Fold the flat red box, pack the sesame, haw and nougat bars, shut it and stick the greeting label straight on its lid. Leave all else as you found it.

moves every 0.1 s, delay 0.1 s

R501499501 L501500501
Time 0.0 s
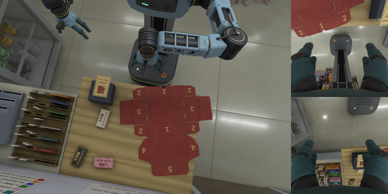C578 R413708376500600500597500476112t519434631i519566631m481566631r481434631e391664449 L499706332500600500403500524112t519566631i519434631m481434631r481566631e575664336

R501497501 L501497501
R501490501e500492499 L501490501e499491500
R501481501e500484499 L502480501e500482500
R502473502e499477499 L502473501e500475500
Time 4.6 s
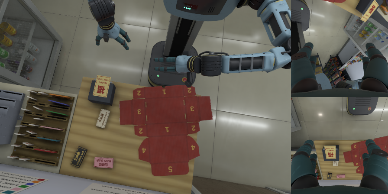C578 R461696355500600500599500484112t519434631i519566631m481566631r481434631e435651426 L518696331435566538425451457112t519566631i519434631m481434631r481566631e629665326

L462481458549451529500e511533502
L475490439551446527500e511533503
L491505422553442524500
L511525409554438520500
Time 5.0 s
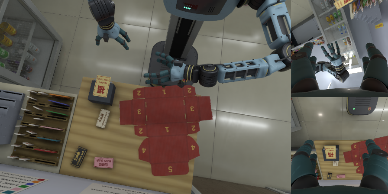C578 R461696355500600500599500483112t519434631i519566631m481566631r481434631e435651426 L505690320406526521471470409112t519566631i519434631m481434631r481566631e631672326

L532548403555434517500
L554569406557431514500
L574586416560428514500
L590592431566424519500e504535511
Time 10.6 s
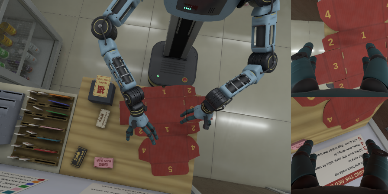C578 R493733253512567427593466484112t519434631i519566631m481566631r481434631e455686363 L558742272482593469402487517112t519566631i519434631m481434631r481566631e628705335

R505514524522495511500
R504507518515496507500
R502503511509497503500
hold
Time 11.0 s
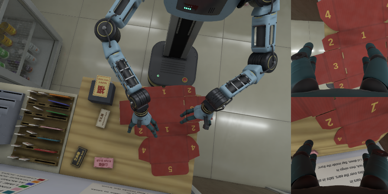C578 R494740262505586449597484483112t519434631i519566631m481566631r481434631e459683359 L558742272482593469402486517112t519566631i519434631m481434631r481566631e628705335

hold
hold
R501499501
hold
R501499502
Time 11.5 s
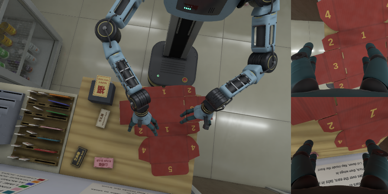C578 R494740263505587452598486484112t519434631i519566631m481566631r481434631e459683359 L558742272482593469402486517112t519566631i519434631m481434631r481566631e628705335

R501498502
R501498502
hold
hold
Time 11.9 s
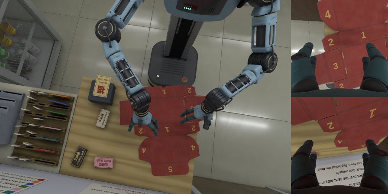C578 R495740263505587452598486484112t519434631i519566631m481566631r481434631e459682359 L558742272482593469402486517112t519566631i519434631m481434631r481566631e628705335

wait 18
R500518497 L500518497e498502501
R499536493 L499536493e494507503
R498547491 L498547491e491510505
R498544491 L498544492e489510505
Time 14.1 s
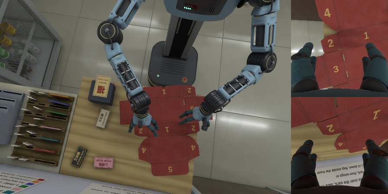C578 R494749261505588452598486484112t519434631i519566631m481566631r481434631e463686357 L558751270482593469402487517112t519566631i519434631m481434631r481566631e627706336

R499534495 L499534495
R500524499 L500524499
R501517501 L501517501
R500513502 L500513502
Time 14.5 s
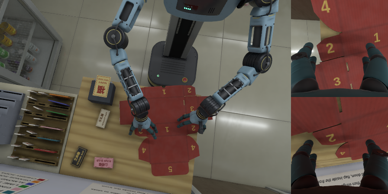C578 R494759259505588452598486484112t519434631i519566631m481566631r481434631e466690356 L557761269482593469402487517112t519566631i519434631m481434631r481566631e625708337

R503509505 L497509504
R505504510 L495504508
R507503515501500500500 L498501510
R507502520t502502501 L502499512
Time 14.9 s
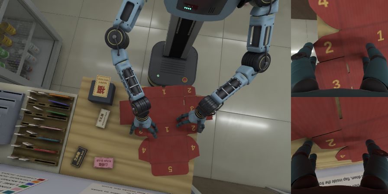C578 R495761261504588452598487484112t517432630i519566631m481566631r481434631e466692357 L556764271482593469402486517112t519566631i519434631m481434631r481566631e624710338

R510502528502500498500 L509499515
R513502535503500498500t503503501 L512499519
R515502540504500498500 L514499521
R515502542505500498500t503504502e482497513 L514500522
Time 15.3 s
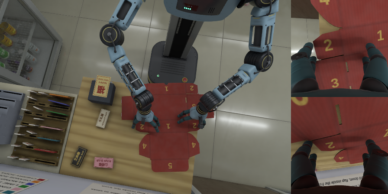C578 R498761270504588454598487484112t517432630i519566631m481566631r481434631e462691360 L559763275482593468402487517112t519566631i519434631m481434631r481566631e628711340

R515502542505500498500 L514500522
R515502543505500498500t503504502 L514500522e521501509
R516502543504500497500 L514500522e521500509
R516502543504500497500t503504501 L514500522e520499509
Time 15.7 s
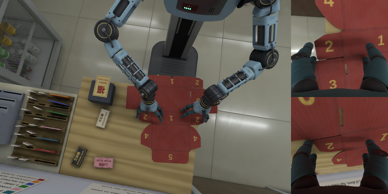C578 R504761285505591458598488484112t519433631i519566631m481566631r481434631e454690365 L565763283482593468402486517112t519566631i519434631m481434631r481566631e638713345

R516503543504500497500 L513500522
R516503542505500498500t502504501 L513500521
R514503536504500498500 L511500518
R511503528 L508500514
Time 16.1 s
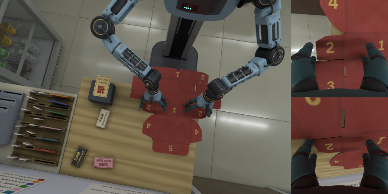C578 R509761299505593462598488484112t519434631i519566631m481566631r481434631e451691369 L569764291482593468402486517112t519566631i519434631m481433631r481566631e644713348

R507502518502501498500 L505500509
Lm500501501
Lm500502501
R501502502 L500499501
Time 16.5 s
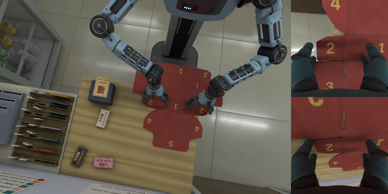C578 R510762303506593464598488484112t519434631i519566631m481566631r481434631e450691370 L570764293482593468402486517112t519566631i519434631m481433631r481566631e646713349

Rt501504502
R501500502 L500497501t500494500i500506500m500501500r500494500
R502492502500500498500 L501485498500500501500t500488500i500512500r500488500
R504484502501500498500 L504472495500499502500t500488500i500512500r500488500
R511483504503500499500 L509465490502498508500t500489500i500511500r500489500
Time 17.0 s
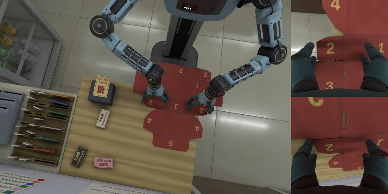C578 R511761303506593464598487484112t520436632i519566631m481566631r481434631e450690370 L570761292481593469402486517101t519558631i519441632m481434631r481559631e647712349

R521488508507500501500t499498499 L515466487504498514500t500489500i500511500r500489500
R536496514511500502500 L521471483507497522500t500490498i500511498r500489498
R549501519515499503500t499497499 L525475479508496528500t500495501i500509501m500512503r500491501
R557504523518499504500t499498499 L527477477509495532500t500497499i500503500m500505500r500497500e527491516
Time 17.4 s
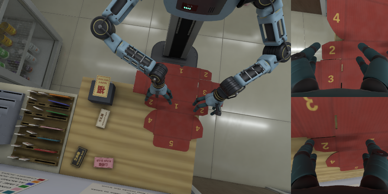C578 R517757305506595471598489483112t519436632i519566631m481566631r481434631e453690366 L574751288470591472405472514078t519546631i519452631m481434631r481548631e652709350

R558505523519498504500e551506467 L527478477508495534500t500499499i500502499m500511500r500498499
R552505521517499504500e549505473 L523481477504496533500t500498498i500501498m500508498r500499498
R543506518514499503500e543505480 L517485477500497533500m500509499
R528509513e530506489 L509492478493498531500m500510499
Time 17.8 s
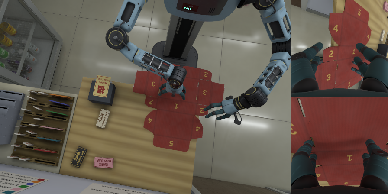C578 R538759314501600494599498483112t518434631i519566631m481566631r481434631e473693354 L583743279435572478425434504070t519543630i519457630m481446632r481543630e660708357

R514512508505500500500 L503498479487499531500t500497500i500504500m500505500r500496500
R504514504 L498503479482499530500t500489499i500517498m500515501r500483498
R500514502499500500500 L497505479481499529500t500501500i500499500m500505498r500501500
R500511503492499501500 L497506479481498529500i500496500r500504500
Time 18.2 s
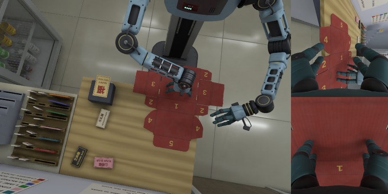C578 R543763316500600500599500483112t518434631i519566631m481566631r481434631e477694353 L584741272416545470450414513063t519540629i519461630m481454631r481539630e657714361

R500506504484499502500 L497505480482498527500
R500504505478500503500 L496504487487498520500
R500504505476500504500 L496502494
R500505505476500504500 L497500499497500503500
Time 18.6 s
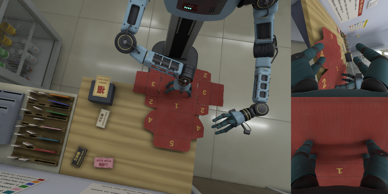C578 R544765317498599486599500483112t518433631i519566631m481566631r481433631e476695354 L584742265408509463479407530069t519543629i519458630m481457629r481542630e643723360

R500505505477500504500t500501501 L495499501
R500504503484500503500 L476498505500503498500
Rt501502501 L453497510500505497500
Rr500501501 L436495513500507497500
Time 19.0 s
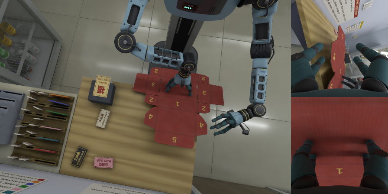C578 R544765318493591459599500483112t518433631i519566631m481566631r481433631e475696355 L579742265407507464481408533070t519543629i519457630m481457629r481543630e640724359

R499504500501500500500r500502501 L434495514499507497500
R498503498507500499500 L453496510499506497500
R498503496515500498500t500502500 L476498505
R498502493521500497500 L493499500
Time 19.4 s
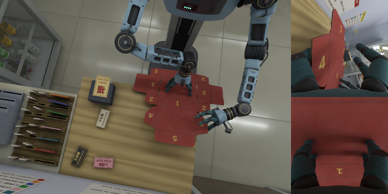C578 R544765318494592462599500483112t519434631i519566631m481566631r481433631e475696355 L560740269405510471480409535070t519543629i519457630m481456629r481543630e634725358

R498503492523499497500 L497500498
R498503492523499496500r500503501
R498503491522499497500r500504501 L497499496m500502501
R497504485514499498500e512497494 L497498489m500503501
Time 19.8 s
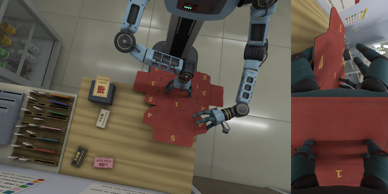C578 R543764317498599487598499483112t519435631i519566631m481566631r481432630e476695354 L559741269405510472480409536070t519543629i519457630m481455629r481543630e633725357

R496504480502499501500t500499500 L496497481
R496504480484499504500r500505502 L497497480497500501500m500504501
R496503485469499507500r500506502 L498498485494502501500m500505501
R497502490460499508500 L499498490491502500500m500505500
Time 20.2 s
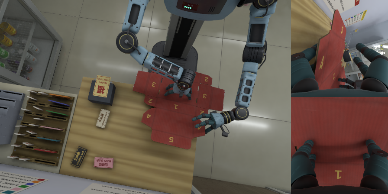C578 R543764312498599490598500483112t519434631i519566631m481567631r481432630e478694352 L558740264404509472481409536070t519543629i519457630m481455629r481543630e630723352

R496502490456500508500r500505502 L498498492490503500500
R496504487455500507500t498500501r500500501 L498500491490503500500
R496505486457500507500t497502501i500496502r500498500 L498501490491503500500
R497506488468499505500i500493503r500497499 L499501492
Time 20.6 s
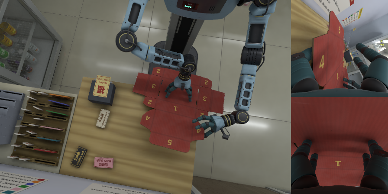C578 R542762309490583445598501483112t520430629i519571629m481566631r481437632e476695353 L558739262403505475483414547070t519543629i519457630m481458630r481543630e625720348

Rt499507503i500492504 L499500495m500502500
Rt500508503i500490504 L500499499499500500500
Rt501509504i500488505
Rt501510504i500487505r500499500
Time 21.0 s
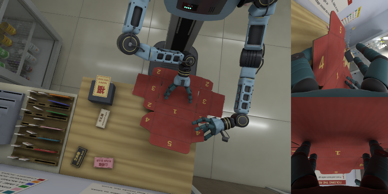C578 R542762306488565425599499483112t517429629i519572628m481566631r481435631e478698354 L557739260403504476484416552071t519543629i519457630m481457629r481543630e624718346

R498505497t502510504i500486505 L499499502499501500500
R497506492t502511504i500485506 L494495509493508501500
R495507487t502511504i500484506e502498498 L491491518486515502500
R495506487t503511504i500483506 L493488528477519504500
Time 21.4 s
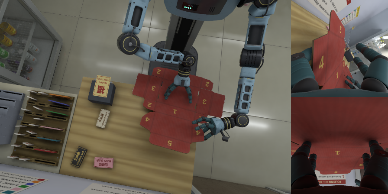C578 R542762306488565425599500484112t517431630i519571629m481566631r481434631e478698354 L557739261402502478486417554071t519543629i519457630m481456629r481543630e623718346

Rt503510504i500483506 L500488536471518505500m500504500
Rt503510504i500483506 L506491540467517506500
Ri500482506 L510494542465516505500m500506500
Rt503511504 L511499541465515504500
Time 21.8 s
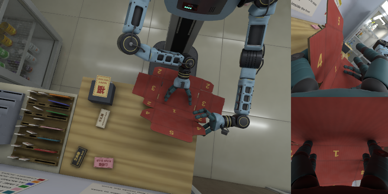C578 R542762303488565425599500484112t518433631i519569630m481566631r481434631e478697353 L558734273400494502505443582071t519543629i519456629m481455629r481543630e624719346

Ri500482506 L512502541465514503500m500506500
L512506540464513502500i500502500m500506500e516508513
Ri500481505 L512510540464512501500e518509515
Ri500481505 L511516538464511502500
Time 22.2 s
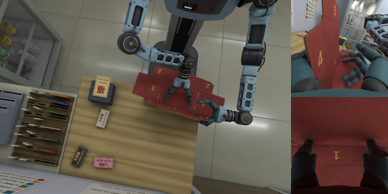C578 R542761303487565425599500484112t518433631i519568630m481566631r481434631e478697353 L562734286402494518519477595071t519543629i519456629m481456629r481543630e627721349

L510520536464510504500
Rt502511503 L510524533464509506500m500505500
Ri500482505 L510525531464508507500
L510527528464508507500
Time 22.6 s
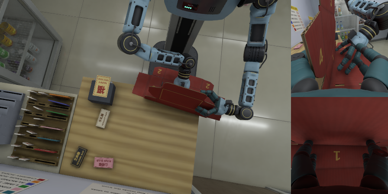C578 R542761303487565425599500483112t519433631i519566631m481566631r481434631e478697353 L566740298405501530529520593070t519543629i519457629m481457629r481543630e632724355

Ri500482505 L509526525466507506500
L506519517476505504500m500508500
L502509508490503501500m500510501
Rt505507502r500499499 L497494494510499498500i500503500m500511501
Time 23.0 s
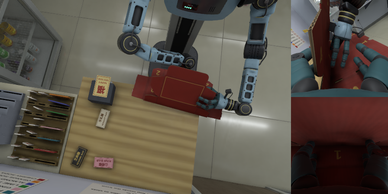C578 R542762303488565425598498483111t515437632i519565631m481566631r481435632e478697354 L570749307407507535532559574072t519543629i519455629m481452629r481543630e634727361

Rt505506502i500484505 L493483483527496495500m500513501
Rt506505502r500498499 L491475473538494493500i500504500m500513500
Rt506505502i500485505 L490473467542493492500i500502500m500511500
Rt506504501i500485504 L490474463542492493500i500499500
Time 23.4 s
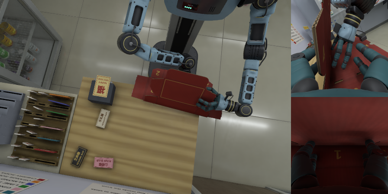C578 R542761303488564424599499483111t517437632i519565632m481566631r481434631e478697353 L568745303406503534532540586070t519543629i519458629m481459630r481543630e633726358

Rt506504501r500500501 L491476461541491494500i500499500m500504500
Rt506503501i500486504r500501500 L491481460540490496500m500502500
Rr500501500 L492486458539489497500m500500499
Rt505502501 L491491457539487497500m500498500
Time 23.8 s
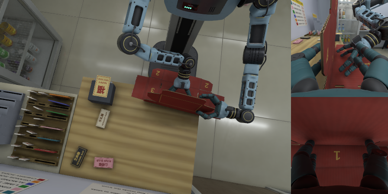C578 R542761303488564424599500484111t519437632i519564632m481566631r481433631e478697353 L565736290403496525525492597070t519543629i519458629m481464630r481543630e629722350

Rt505502500i500487504 L491493457538487498500m500497500
Rt505501500i500488503 L493496469527490498500m500497500
Rt504501500 L496498483515494499500m500496500
hold
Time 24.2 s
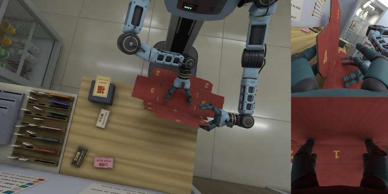C578 R542761303488564424599500485111t519436632i519564632m481566631r481434631e478696353 L563734276401491509512452587070t519543629i519458629m481461630r481543630e624717344

Rt504500499i500489503 Lm500497500
hold
Rt504499499i500490503
hold
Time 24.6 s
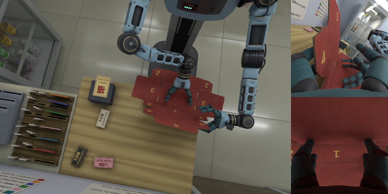C578 R542761303488564424599500485112t519436631i519564632m481566631r481434631e478697353 L563734275401492507510448585070t519543629i519458629m481457629r481543630e624717344

Ri500491503 L498500500
Rt504498500 L496500499
hold
Ri500492503
Rt503497499
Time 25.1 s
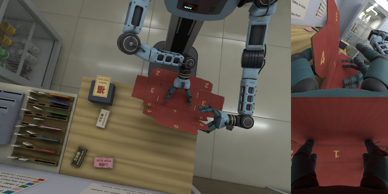C578 R542761303488564424599500485112t519436632i519564632m481566631r481434631e478697353 L562734275401492506510448585070t519543629i519458629m481457629r481543630e624717344

Ri500493502
Ri500494502
Rt503496498 L504501500t500507502i500492502m500493502r500507502
Ri500495502 L524503497498498499500t500519502i500480502m500481502r500519502e515498501
Rt503496498 L545505495496496497500t500518502i500481502m500482502e525496502
Rt503496498i500495502 L558506493492495494500i500483500m500483500r500517500
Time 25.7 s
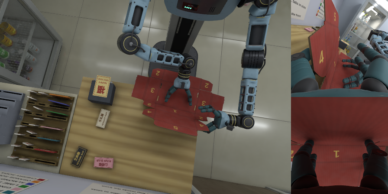C578 R542761303488564424599500485112t519435632i519564632m481566631r481434631e478697353 L566734274400492505509449586092t519555632i519447632m481447632r481553632e628716344

Ri500495502 L556505494487497491500t500507499
Rt503496498 L542503496477504485500
R496505500i500496501 L528501498467511480500
R496494503 L518499500461517478500
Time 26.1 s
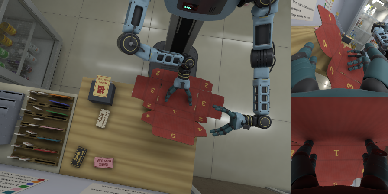C578 R542761303489564424599500485112t519434631i519564632m481566631r481434631e478697354 L584736272400505505503466594112t519565631i519434631m481434631r481566631e636712342

R495484506503502500500i500497501 L515498500459520478500t500501500
R490481508508502499500 L514497502460522478500
R484485509516503497500t499501501i500502499 L514496504460522478500
R473494509526504496500t497503501i500504498 L514497505460520478500
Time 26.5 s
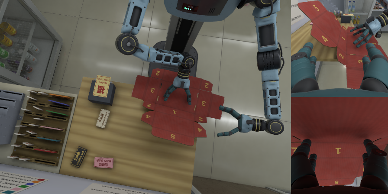C578 R540758304488567427599500483112t521431630i519562633m481566631r481434631e476695353 L589737272407532516518505598112t519566631i519434631m481434631r481566631e638706339

R465500509534504494500e469481509 L513498503459518478500
R460502508538505493500t498502501i500503499 L512502500460518477500
R459503508540505492500 L510506496462520476500
R460504508539505492500 L507512488467525475500
